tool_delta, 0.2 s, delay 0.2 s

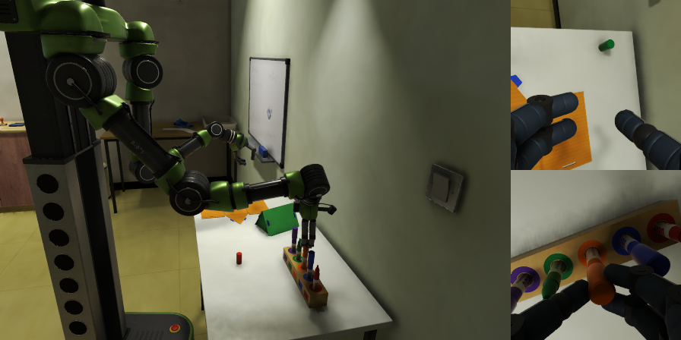R 176 554 874, 0 100 -9, -3 -9 -100, 6, tips 0 -11 143, 12 15 146, -12 10 145. L -24 478 1476, 40 84 36, 90 -43 0, 29, tips 0 24 145, 12 -22 146, -12 -22 146. Base. Camera 1458, 1 34 94, 100 -3 0

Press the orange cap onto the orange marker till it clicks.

R499499511500500500494t500524487i500478491m500480491 L500500500500500500501t500500501i500500500m500500500 B500500500
